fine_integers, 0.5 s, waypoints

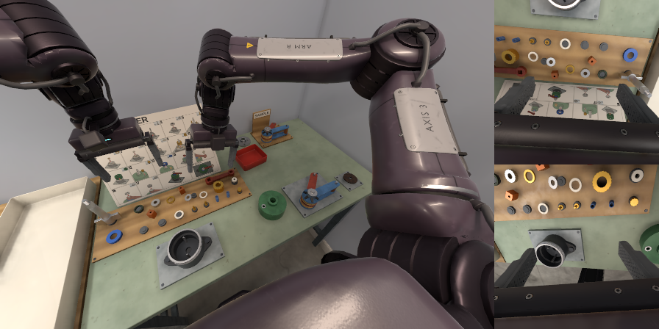R 474 -86 215, -10 26 -96, -4 -97 -25, 110. L 502 99 262, 0 0 -100, 0 100 0, 110. Base. Camera 129 -35 569, 62 -30 -73, -44 -90 0
47421,-8642,21470,-28807,376,1468,11000,50224,9922,26202,4,-31402,-20,11000,0,0,0

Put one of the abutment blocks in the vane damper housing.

50236,-14056,21768,-31288,-2938,85,11000,50220,9916,26222,5,-31397,-37,11000,9,-11,-2
